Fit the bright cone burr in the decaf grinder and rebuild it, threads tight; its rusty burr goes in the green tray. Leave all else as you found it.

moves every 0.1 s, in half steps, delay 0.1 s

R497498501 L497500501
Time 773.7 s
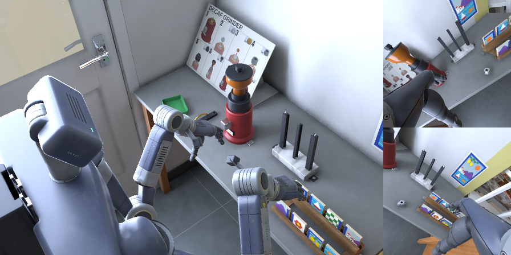C546 R541753414500600500582500557096t515488623i521606624m504606625r487607622l472604602e525741331 L493766477500600500418499442096t515512623i521394624m504394625r487393622l472396602e440768419

R497494501 L497494501
R497482501e500482500 L497482501e502482501
R498464499e500466500 L498464499e500466500
R496450498e501456503 L496452498e504454500
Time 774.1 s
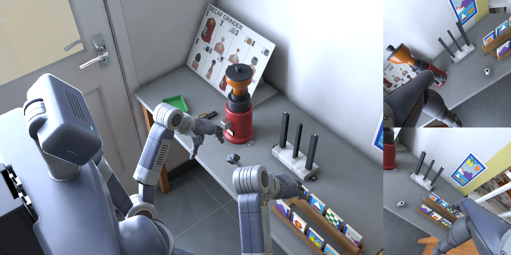C546 R541747414499600500582500557096t515488623i521606624m504606625r487607622l472604602e525737332 L493760477499600500418499442096t515512623i521394624m504394625r487393622l472396602e441764419

R496448500e505454504 L496448500e508454502
R497452501e503454504 L497452501e506456501
R497458501e500458500 L499458502e502458501
R497460501e500460500 L498462499e498460499
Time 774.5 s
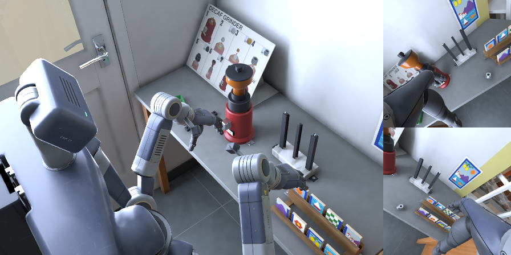C546 R541737414499600500582500557096t515488623i521606624m504606625r487607622l472604602e525727332 L493750477499600500418499442096t515512623i521394624m504394625r487393622l472396602e442754419

R497460501e500462500 L496462500e498460499
R498468499e496466498 L496468500e493464501
R496482498e495480497 L497482501e491478500
Re496494498
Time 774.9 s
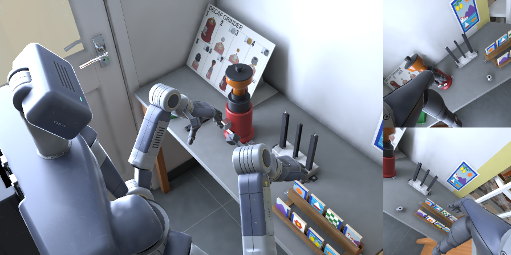C546 R541732414499600500582500557096t515488623i521606624m504606625r487607622l472604602e525720331 L493745477499600500418499442096t515512623i521394624m504394625r487393622l472396602e440747419

R497500501 L498500499
hold
hold
hold
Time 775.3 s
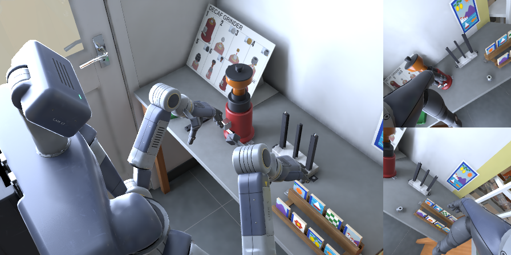C546 R541732414499600500582500557096t515488623i521606624m504606625r487607622l472604602e525721331 L493745477499600500418499442096t515512623i521394624m504394625r487393622l472396602e440747419

L497496501
L501492503500500496500
L506486505501500494500e507500510
L510476507502498492500e508500517
L515468509503498488500e510498522
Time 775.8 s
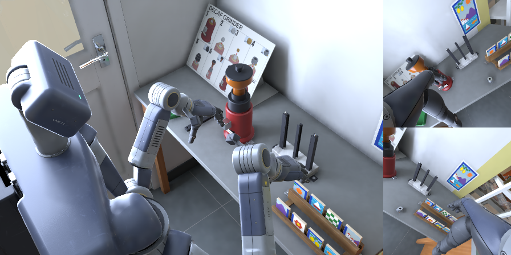C546 R541732414499600500582500557096t515488623i521606624m504606625r487607622l472604602e525720331 L494743478502600500418502442096t515512623i521394624m504394625r487393622l472396602e441747421

L519460511503498484500e512498526
L521452512504498482500e514498531
L522444515505498480500e515496538
L522438515506500478500e515496544
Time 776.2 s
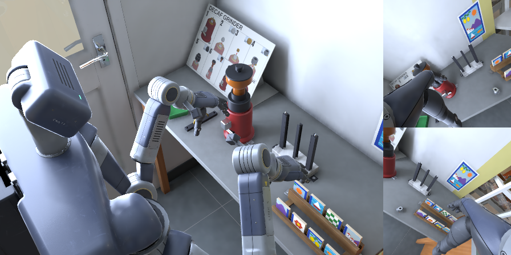C546 R541732414499600500582500557096t515488623i521606624m504606625r487607622l472604602e525721331 L501732481516599504421515441096t515512623i521394624m504394625r487393622l472396602e444747428

L523436513506500478500e512496550
L521432512506500478500e510494555
L519430511507502477500e507494561
L515432509508504477500e503494565
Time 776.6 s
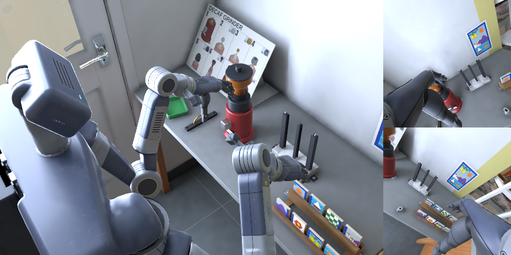C546 R541732414499600500582500557096t515488623i521606624m504606625r487607622l472604602e525720331 L506719484529595507424528442096t515512623i521394624m504394625r487393622l472396602e447745440

L513438506508504482500e498494570
L512444503509504485500e493492572
L509452500509506486500e487492576
L504464497509506491500e480492577
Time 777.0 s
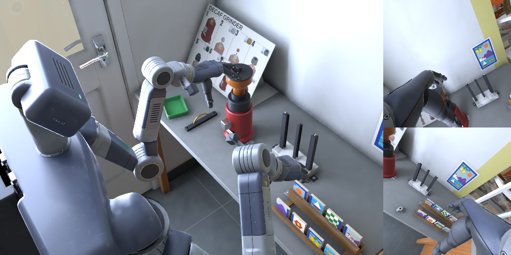C546 R541732414499600500582500557096t515488623i521606624m504606625r487607622l472604602e525721331 L510706485542590513426542447096t515512623i521394624m504394625r487393622l472396602e446743455

L502476496507506494500e473490576
L500490496505506498500e467488575
L495504496505506504500e459488574
L491518496503506508500e454488569
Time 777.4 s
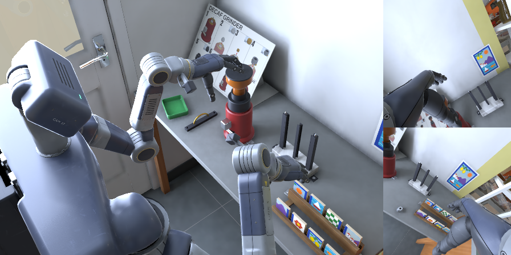C546 R541732414499600500582500557096t515488623i521606624m504606625r487607622l472604602e525720331 L511702484544588516425546452096t515512623i521394624m504394625r487393622l472396602e439741472

L487532499501504512500e448488564
L484544501499502513500e443488560
L479552503497500516500e442486554
L473562505495500520500e442486548
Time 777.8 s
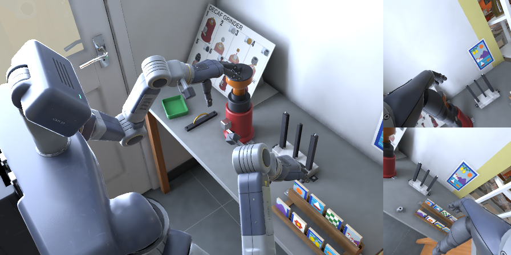C546 R541732414499600500582500557096t515488623i521606624m504606625r487607622l472604602e525721331 L507712485535592515420538454096t515512623i521394624m504394625r487393622l472396602e427738485

L470566508493498521500e440484543
L465568508490496522500e441484537
L461568508490496522500e444486529
L459564507491494520500e447488524
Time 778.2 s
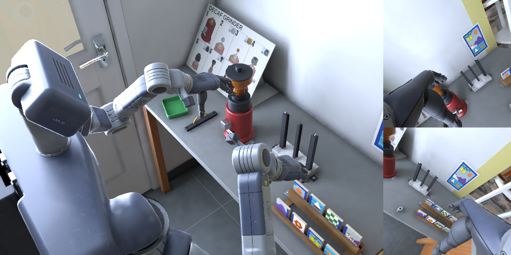C546 R541732414499600500582500557096t515488623i521606624m504606625r487607622l472604602e524720331 L501726486521597511416524451096t515512623i521394624m504394625r487393622l472396602e414735493

L459560507489494519500e453488520
L460554506490494517500e457488515
L463548503491494515500e464490512
L469538501492494512500e472490509
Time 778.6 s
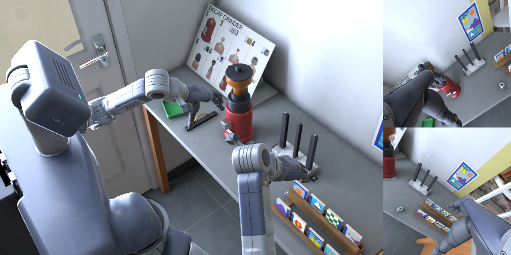C546 R541732414499600500582500557096t515488623i521606624m504606625r487607622l472604602e525720331 L492739487507600504417509445096t515512623i521394624m504394625r487393622l472396602e404733496

L473530501495496511500e477492507
L478520501496498509500e484494506
L487512500497498505500e492496503
Le497498501
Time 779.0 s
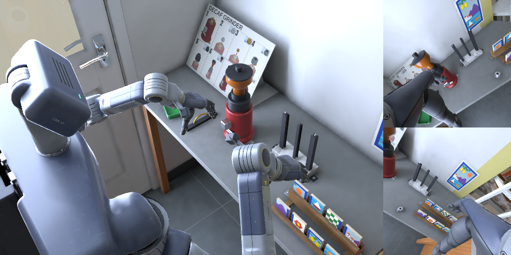C546 R541732414499600500582500557096t515488623i521606624m504606625r487607622l472604602e525721331 L486745488500600500418500443096t515512623i521394624m504394625r487393622l472396602e400732497

hold
hold
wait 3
L496498498
hold
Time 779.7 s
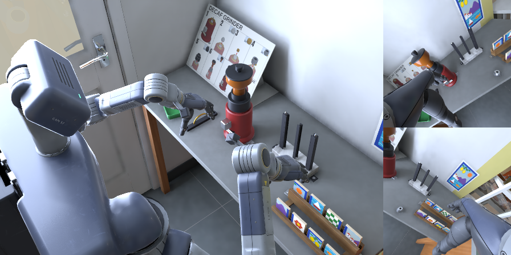C546 R541732414499600500582500557096t515488623i521606624m504606625r487607622l472604602e524720331 L486745488500600500418500443096t515512623i521394624m504394625r487393622l472396602e400732497

hold
hold
B501501501
B507503504
L498498499 B517506509
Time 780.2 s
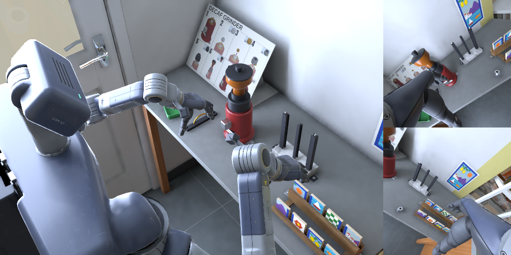C546 R541732415500600500582500558096t515488623i521606624m504606625r487607622l472604602e525720333 L486745488500600500418500442096t515512623i521394624m504394625r487393622l472396602e400732498

B527509514
B535513519
B542516524
B547519527
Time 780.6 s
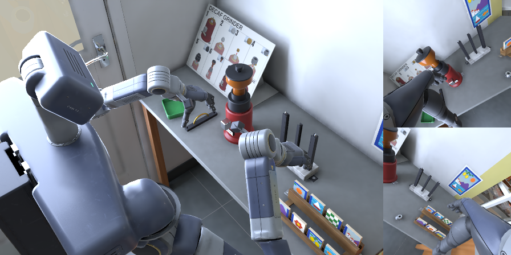C546 R547732432499600500579500561096t515488623i521606624m504606625r487607622l472604602e537720352 L488745502500600500421500439096t515512623i521394624m504394625r487393622l472396602e402732510

B551520529
B553521530
B553520530
B551520529
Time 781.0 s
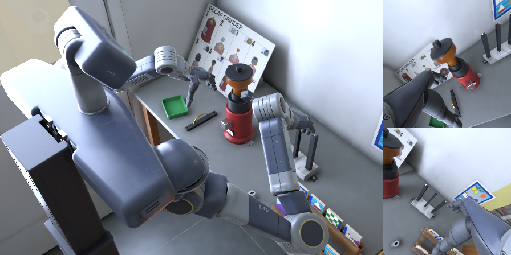C546 R556732468499600500572500569096t515488623i521606624m504606625r487607622l472604602e552720384 L490745532500600500428500431096t515512623i521394624m504394625r487393622l472396602e404732529

B548519527
B543517524
B536513520
B527510516
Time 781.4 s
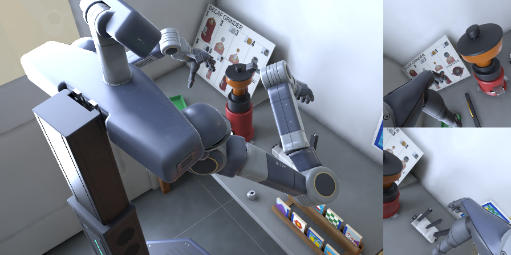C546 R560732496499600500567501574096t515488623i521606624m504606625r487607622l472604602e562720411 L490745555500600500433500426096t515512623i521394624m504394625r487393622l472396602e404732544

B518507511
B509503505
hold
L499498494
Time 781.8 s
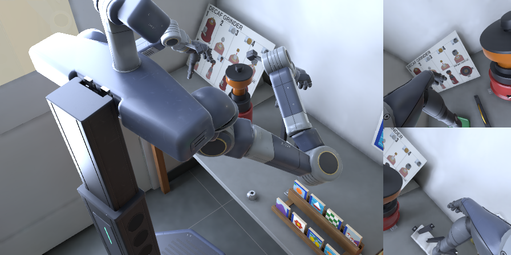C546 R560732503500600500566501576096t515488623i521606624m504606625r487607622l472604602e565720418 L489745561500600500434500425096t515512623i521394624m504394625r487393622l472396602e404732548

hold
hold
hold
hold
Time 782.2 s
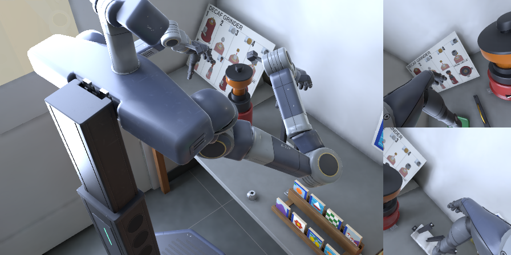C546 R561732502499600500566500575096t515488623i521606624m504606625r487607622l472604602e565720418 L490745560500600500434500425096t515512623i521394624m504394625r487393622l472396602e404732548

hold
hold
hold
Rr500497501
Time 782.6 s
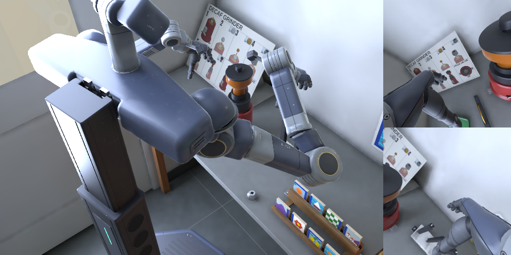C546 R560732502499600500566500576096t515488623i521606624m504606625r487607622l472604602e565720418 L490745560500600500434500425096t515512623i521394624m504394625r487393622l472396602e404732548

Ri501500500m501500500r500476499l501488505
Ri502500500m502500500r501442481l505457504
Ri502500500r502441455l507438480
Rr503464451l505452456
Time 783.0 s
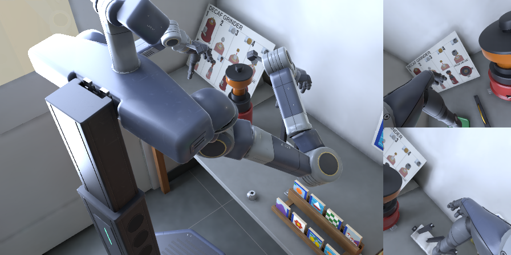C546 R561732503499600500566500575096t515488623i523605624m505606625r488560612l475573609e565720418 L490745560500600500434500425096t515512623i521394624m504394625r487393622l472396602e404732548

Rl503480459
hold
Rr500500497l500501492
R495496503t500505501i500491501m500494500r500501495 L500496500500502500500
